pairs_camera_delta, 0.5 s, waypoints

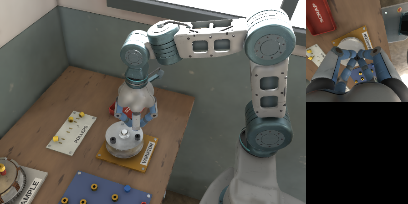R -52 62 854, -6 72 69, 5 70 -72, 12, tips 0 -16 156, 16 0 156, 0 15 156, -15 0 156. Camera 764, 5 -72 -69

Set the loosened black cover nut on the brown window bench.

position x=+55 y=+75 z=-4 rotation rx=-3.8 ry=+42.4 rz=+40.5 grip=-12 thumb thumb_x=+0 thumb_y=+13 thumb_z=-7 index index_x=-20 index_y=+0 index_z=-12 middle middle_x=+0 middle_y=-21 middle_z=-12 ring ring_x=+21 ring_y=+0 ring_z=-12
